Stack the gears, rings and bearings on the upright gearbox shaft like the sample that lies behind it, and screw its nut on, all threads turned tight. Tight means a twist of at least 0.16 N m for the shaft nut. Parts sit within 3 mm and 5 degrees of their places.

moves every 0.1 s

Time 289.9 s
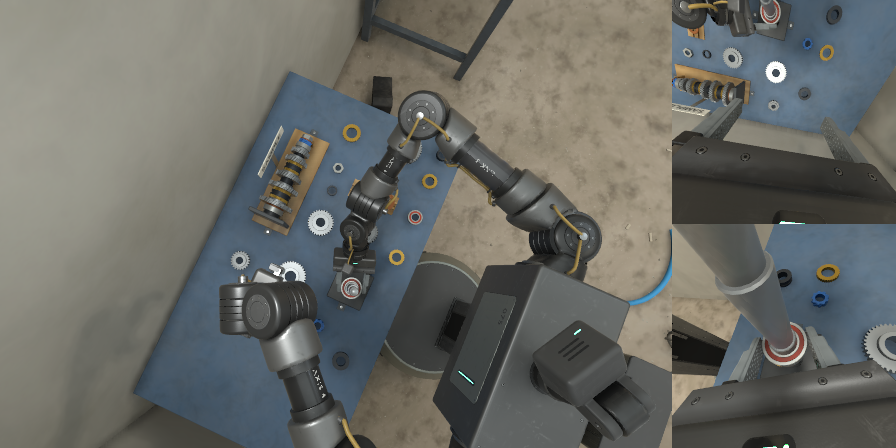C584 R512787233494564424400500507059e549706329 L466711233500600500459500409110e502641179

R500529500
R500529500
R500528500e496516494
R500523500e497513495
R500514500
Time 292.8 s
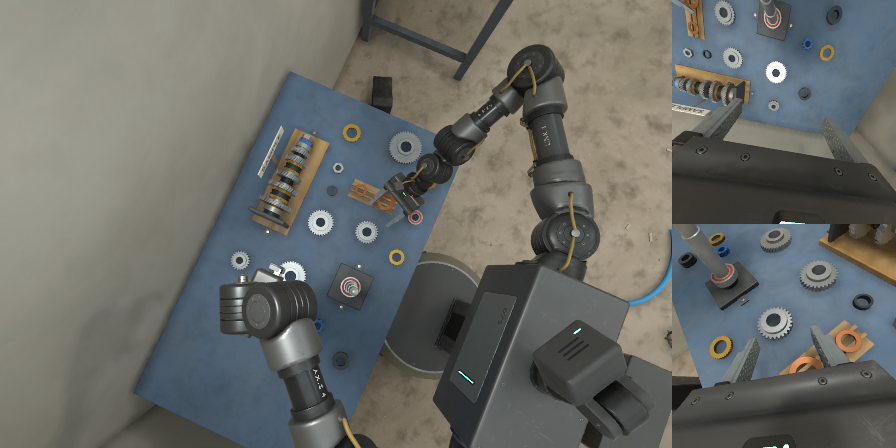C584 R534794290437564457443500582072e618717357 L466711233500600500459500409110e502641179

R515501532500518500500
R507500515
R501500504500502500500
hold
hold
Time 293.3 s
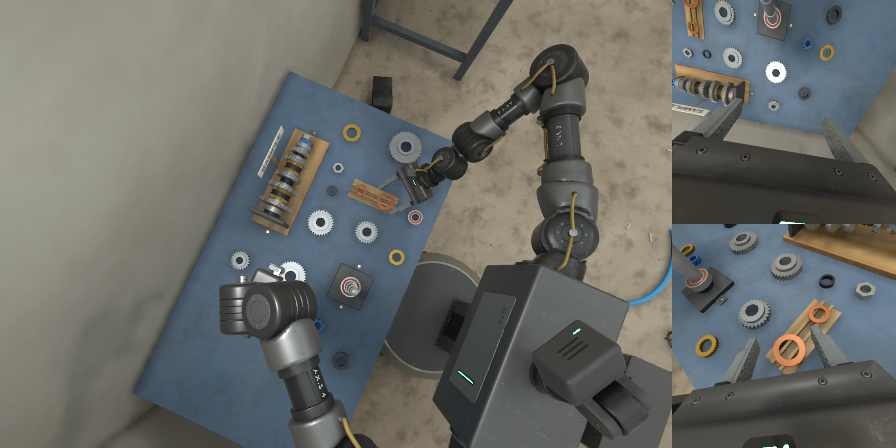C584 R538795298431564467457500590072e627716356 L466711233500600500459500409110e502641179

hold
hold
R499510499
R498519499
R499523500
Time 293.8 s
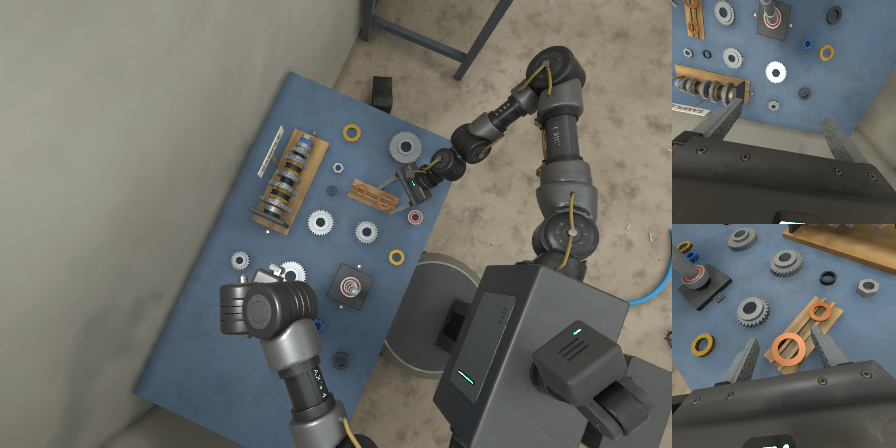C584 R538797298431564467457500590072e625718356 L466711233500600500459500409110e502641179

R500520500
R501512500
hold
hold
R500500499500500500468
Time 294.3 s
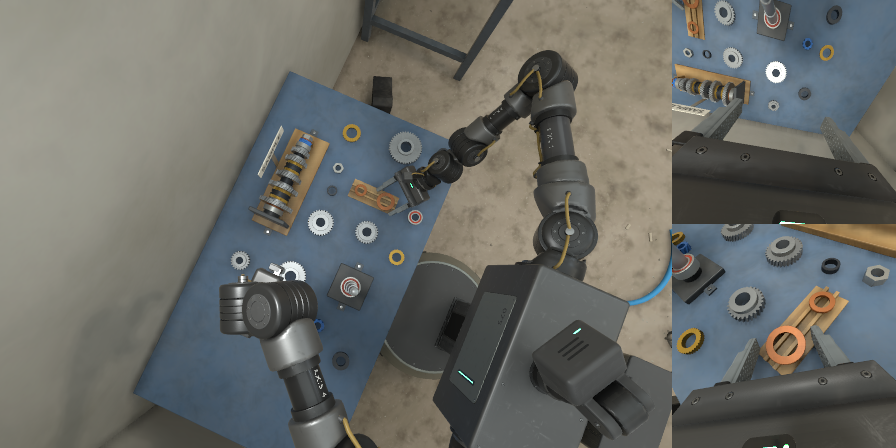C584 R538804298431564467457500590072e623721356 L466711233500600500459500409110e502641179

hold
hold
hold
hold
hold
R499485499
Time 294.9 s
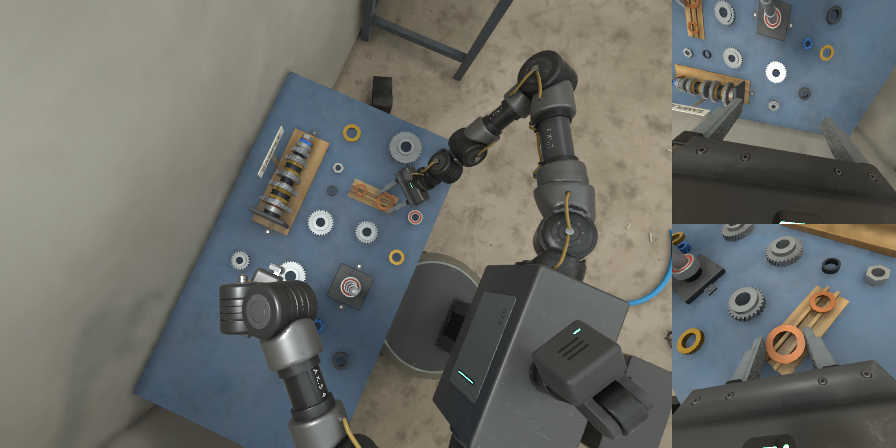C584 R538804298431564467457500590053e623721356 L466711233500600500459500409110e502641179

R498470496500498500500
R495457488500493500500e503477503
R492453479500488500500
R488451471500484500500
R487451467500482500500
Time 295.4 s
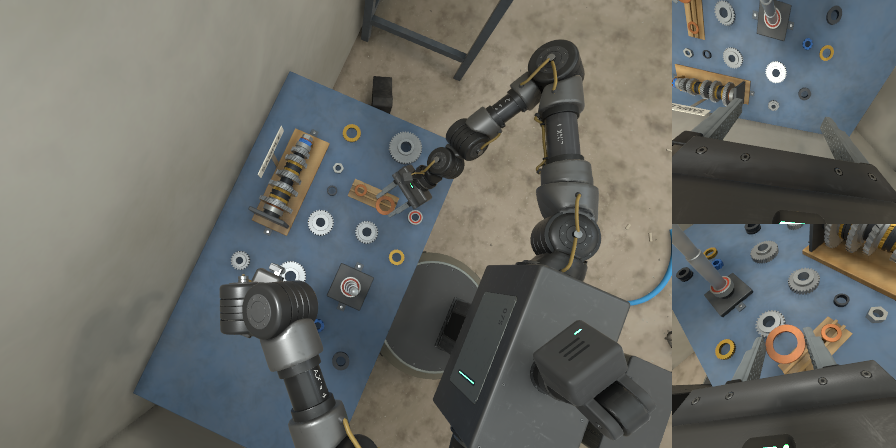C584 R535784291436564458445500584053e623712357 L466711233500600500459500409110e502641179

R487451466500481500500
R487452466500480500500e464472500 Le500500501
R487452466500480500500e462470498
R488451466500481500500e462468495
R488451466500481500500e462467493
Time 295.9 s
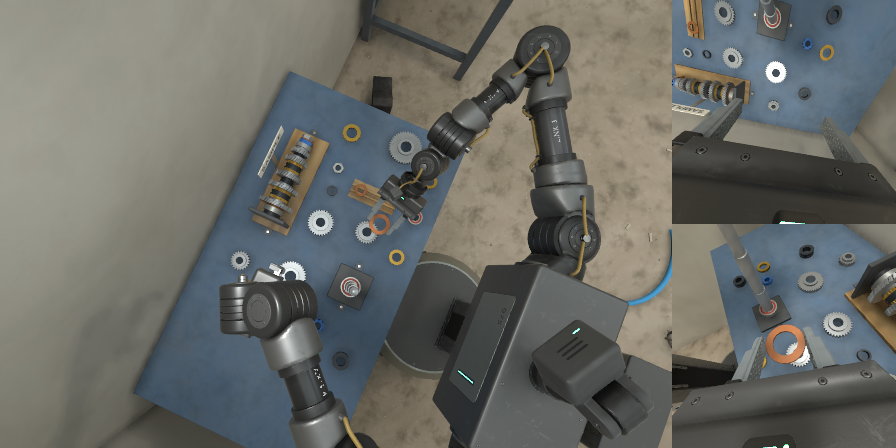C584 R529760274453564439421500561053e606698357 L466711233500600500459500409110e502641179

R488450466500481500500e461464489
R488452466500480500500
R487453466500480500500
R485457463499481500500
R483466458499482500500
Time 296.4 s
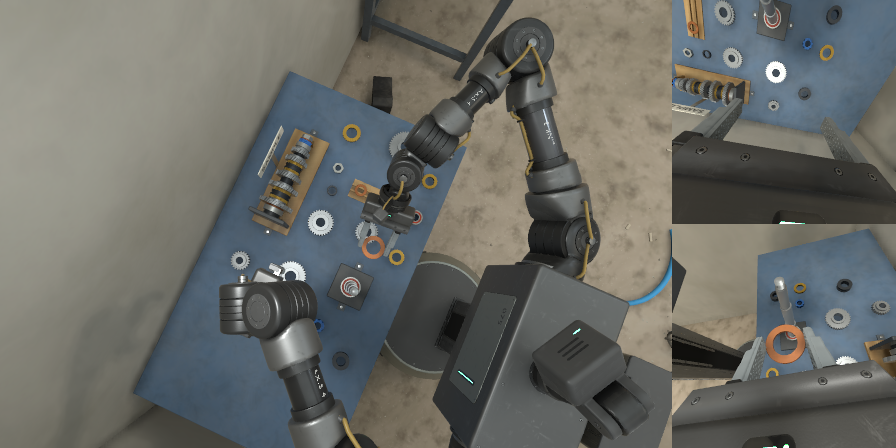C584 R522737257476565428405500532053e586682350 L466711233500600500459500409110e502641179

R480481452500483500500e445482470
R478496450500485500500e443489466
R480505454500489501500
R484509463499492501500
R491506480
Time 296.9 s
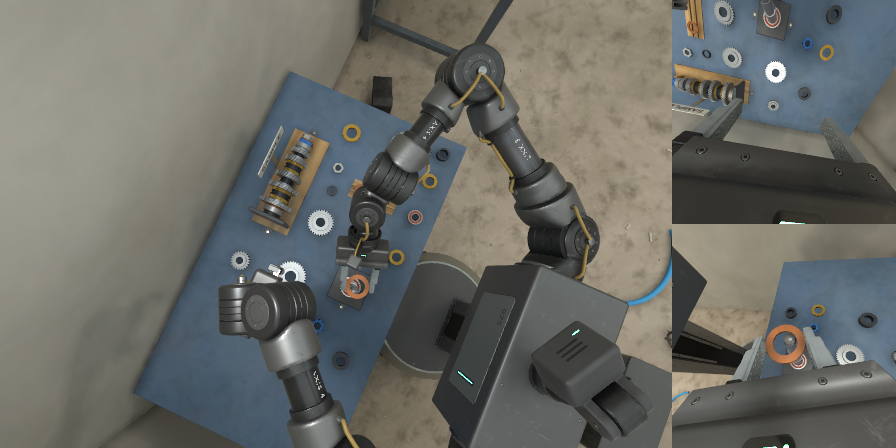C584 R513733236493565424400500510053e561677335 L466711233500600500459500409110e502641179

R497503493
hold
hold
hold
R500510500
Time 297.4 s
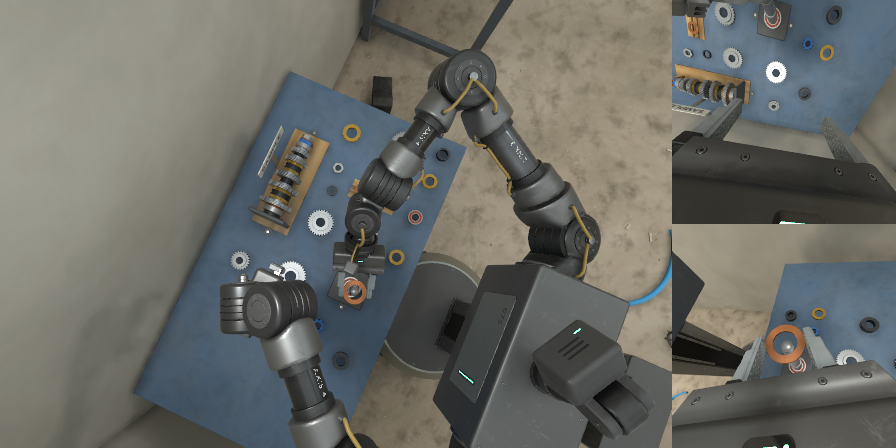C584 R512735233494564423400500508053e559678333 L466711234500600500459500409110e502641179

R500522500
R501535501 L500500500
R500543501
R500549500e490528498
R500550499
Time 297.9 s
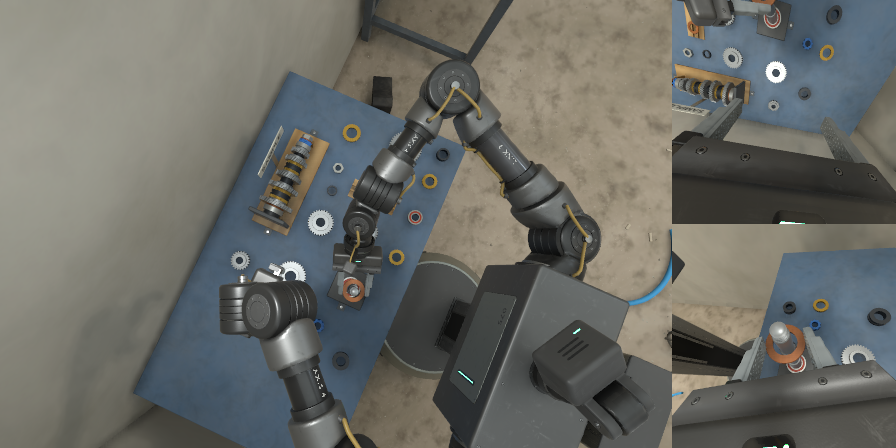C584 R512752233494564423400500508053e556689334 L466711233500600500459500409110e502641179

R501550500
R500549500
R500544501
R500537500
R500527500
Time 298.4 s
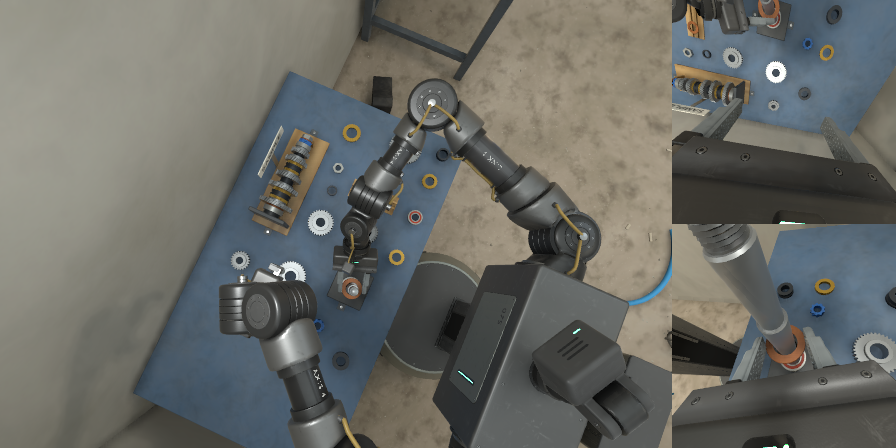C584 R512775233494564423400500508053e552704332 L466711233500600500459500409110e502641179

R500518499
R500516500e497508497
R500520500
R500522500
R500523500
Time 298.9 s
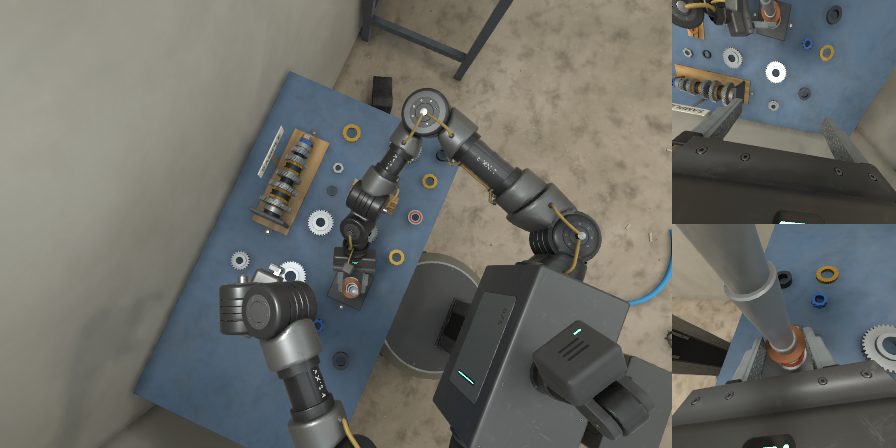C584 R512785233494564424400500508053e551711331 L466711233500600500459500409110e502641179

R500523500
R500523500
R500522500
R500520500
R500512500
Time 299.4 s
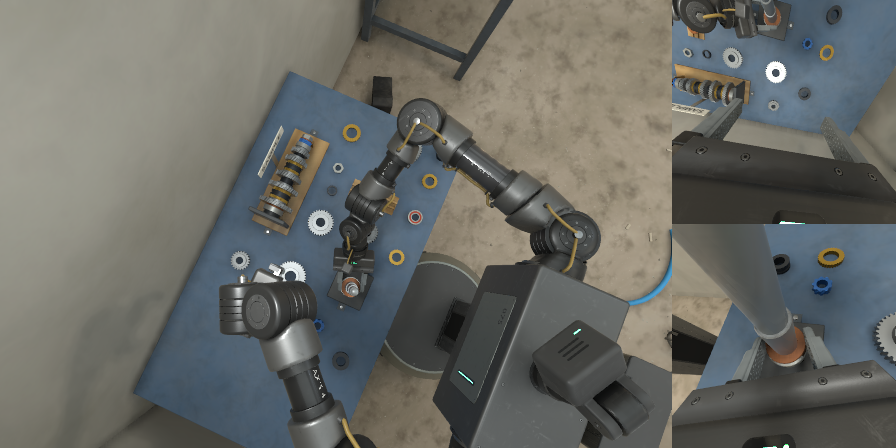C584 R512796233494564423400500507053e550719329 L466711233500600500459500409110e502641179

hold
hold
R500501500500500500515
hold
hold
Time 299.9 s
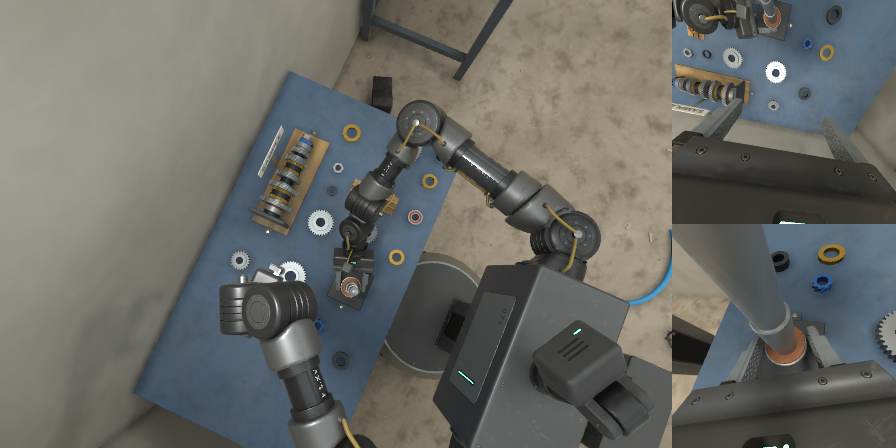C584 R512797233494564423400500508068e550720329 L466711233500600500459500409110e502641179

hold
R501499503
R502495516501501500500
R503492533501502500540
R504490547500503500540
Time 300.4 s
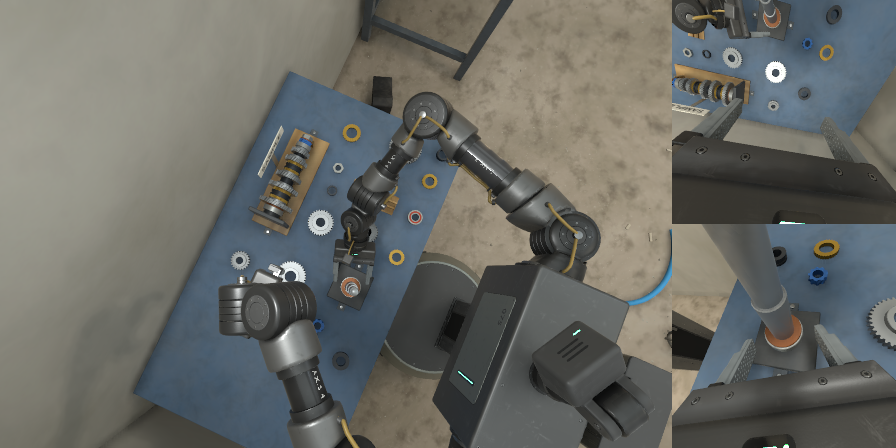C584 R513795241493565424400500509089e554717333 L466711233500600500459500409110e502641179

R507491553499504500528e533485529
R511493555500505500500e537485529
R516495554500506500500e540489528
R520498552500507500500e545493527
R523501551500507500500e546494524
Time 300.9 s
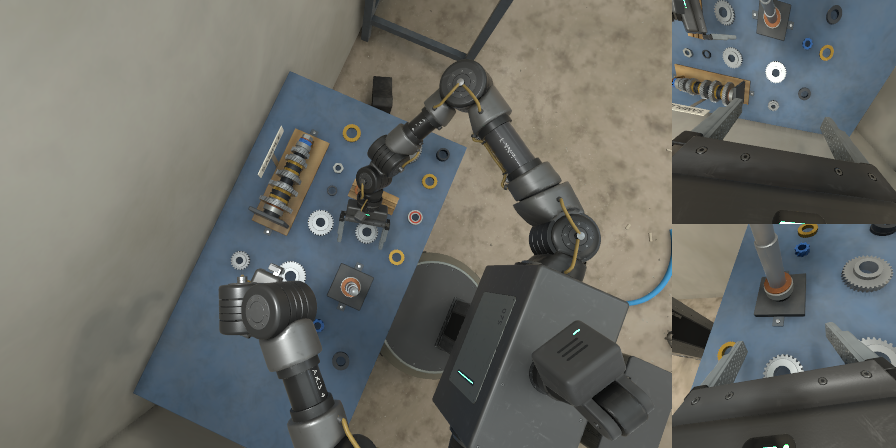C584 R520793268485564425402500520110e573711347 L466711233500600500459500409110e502641179

R524502550500508500500
R525503551500508500500
R525504550500508499500
R524503550500508499500e551502512
R524503550500508500500e551502509
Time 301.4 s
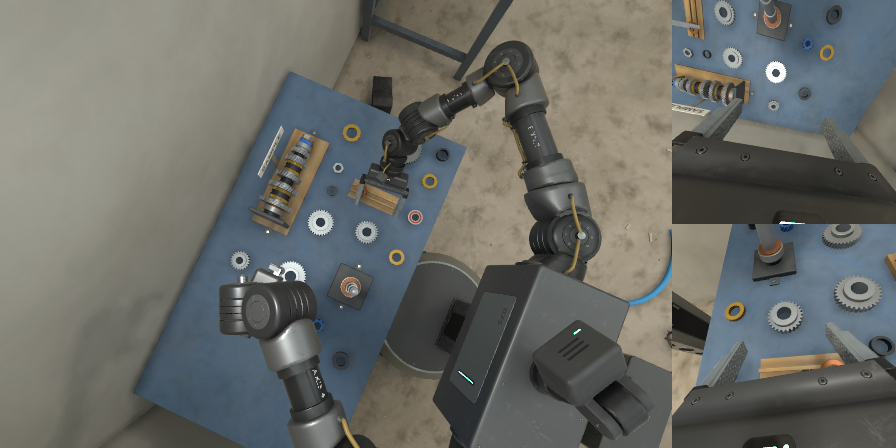C584 R532794293475564428406500533110e598710356 L466711233500600500459500409110e502641179

R525503550500508500500e545500507
R525503551500508500500e541496504
R525503550500508500500
R525503550500509500500
R525503550500509500500
